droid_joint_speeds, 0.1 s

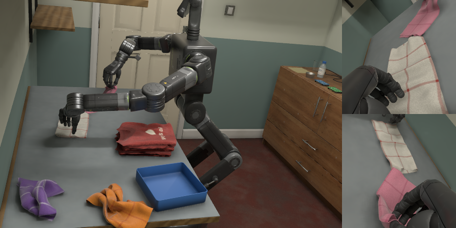R joints 73 52 -74 132 57 -70 42, 383 -101 103, -2 0 -100, 78 63 -1, 0, tips 17 42 122, 21 57 125, 4 57 124, -12 54 122, -28 55 110. L joints 75 41 -74 46 125 -75 -85, 587 283 44, 3 -18 -98, -18 97 -18, 38, tips 15 -20 125, 21 -73 125, 4 -73 125, -12 -74 122, -28 -76 109. Torso joints 274. Base. Camera 586 1742 784, -26 -88 -40, -96 23 13

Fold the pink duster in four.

[0.21, -0.37, 0.05, -0.41, 0.30, -0.22, -0.08, 1.00, 0.000, 0.000, 0.000, 0.000, 0.000, 0.000, 0.000, 0.000, 0.000, 0.000, 0.000, 0.000, 0.000, 0.000, 0.000, 0.00, 0.00, 0.00, 0.00, 0.00, 0.00, 0.00, 0.61, 0.000, 0.000, 0.000, 0.000, 0.000, 0.000, 0.000, 0.000, 0.000, 0.000, 0.000, 0.000, 0.000, 0.000, 0.000, 0.001, 0.000, 0.000, 0.00]
